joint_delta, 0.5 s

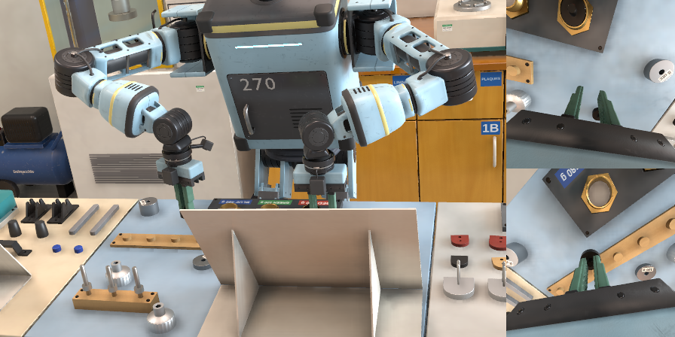R joints 116 41 -114 118 -98 70 -79, 407 -177 74, 0 -1 -100, 39 92 -1, 12. L joints 105 40 -101 110 -99 78 -107, 443 167 73, -1 0 -100, -2 100 0, 28. Torso joints 449. Base. Camera 1873 501 862, -87 -29 -41, -27 96 -12

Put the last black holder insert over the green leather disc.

R495390517601473526714488 L498485517320533493327500 B500500500
